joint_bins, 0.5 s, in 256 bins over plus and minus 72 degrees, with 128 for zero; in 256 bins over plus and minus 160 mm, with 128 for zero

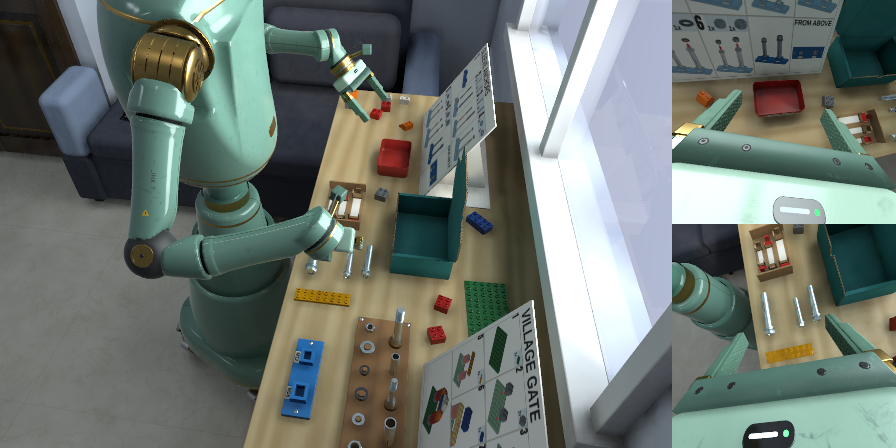R joints -7 41 4 115 113 -107 144, 318 -266 167, 3 63 -77, 100 -5 0, 108. L joints -17 36 -8 134 41 -67 29, 376 241 176, 67 -25 -70, -35 -94 -1, 110. Torso joints 431. Base. Camera 416 -1011 980, -8 70 -71, 99 12 0

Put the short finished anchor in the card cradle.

140 106 118 97 106 131 104 82 128 128 128 128 128 128 128 255 128 128 128 128
